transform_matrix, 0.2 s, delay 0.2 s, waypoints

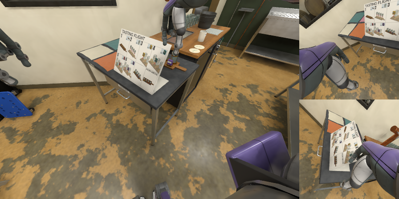R 439 -198 1198, 0 0 -100, 100 0 0, 38, tips 15 10 124, 15 83 126, 7 44 74, -10 40 66. L 438 187 1199, 0 0 -100, -100 0 0, 38, tips 15 -10 124, 15 -83 125, 6 -43 74, -10 -40 66. Base. Head -20 50. Camera 152 -26 1327, 61 -22 -76, -34 -94 0
right matrix: 0.001 1.000 0.003 0.439 1.000 -0.001 0.002 -0.198 0.002 0.003 -1.000 1.198; gripper: 0.038; thumb: 0.015 0.010 0.124; index: 0.015 0.083 0.126; middle: 0.007 0.044 0.074; ring: -0.010 0.040 0.066
left matrix: -0.004 -1.000 -0.003 0.438 -1.000 0.004 -0.004 0.187 0.004 0.003 -1.000 1.199; gripper: 0.038; thumb: 0.015 -0.010 0.124; index: 0.015 -0.083 0.125; middle: 0.006 -0.043 0.074; ring: -0.010 -0.040 0.066
base: 0.000 0.000 0.000
head: -0.348 0.871

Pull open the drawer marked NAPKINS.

right matrix: 0.003 1.000 -0.002 0.440 1.000 -0.003 -0.002 -0.199 -0.002 -0.002 -1.000 1.198; thumb: 0.015 0.011 0.124
left matrix: -0.008 -1.000 -0.001 0.439 -1.000 0.008 -0.004 0.186 0.004 0.001 -1.000 1.199; gripper: 0.037; middle: 0.006 -0.044 0.074; ring: -0.010 -0.041 0.065
base: 0.010 0.069 -0.113
head: -0.349 0.869
